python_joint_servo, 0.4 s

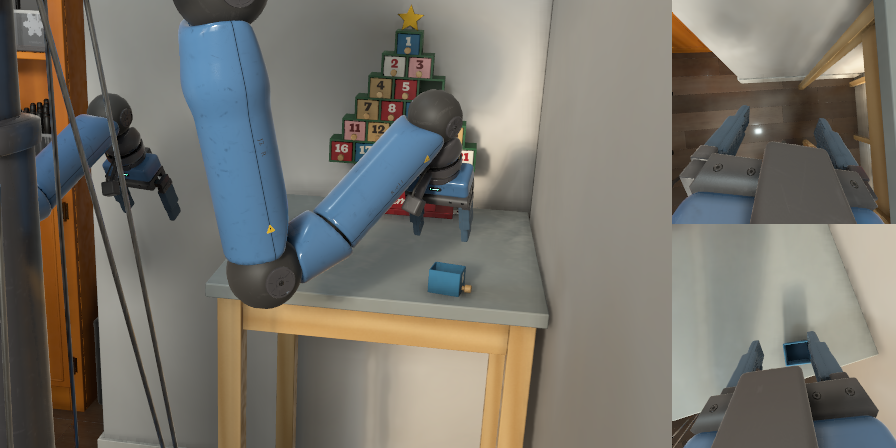R joints 41 4 128 20 -107 -30, 434 -430 857, 50 -1 -86, -2 -100 0, 64. L joints -9 4 114 -2 -88 4, 549 149 788, 50 -5 -87, -9 -100 0, 94. Torso joints 560. Base. Camera -852 -651 1259, 91 28 -30, 30 -95 4
right.servo_j([0.721, 0.068, 2.239, 0.349, -1.869, -0.523])
right.gripper.move(0.064)
left.servo_j([-0.156, 0.077, 1.983, -0.032, -1.540, 0.064])
left.gripper.move(0.094)
torso.move(0.560)
base.move(0.000, 0.000, 0.000)

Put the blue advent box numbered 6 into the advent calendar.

right.servo_j([0.805, 0.026, 2.233, 0.373, -1.842, -0.589])
left.servo_j([-0.157, 0.077, 1.983, -0.033, -1.540, 0.065])
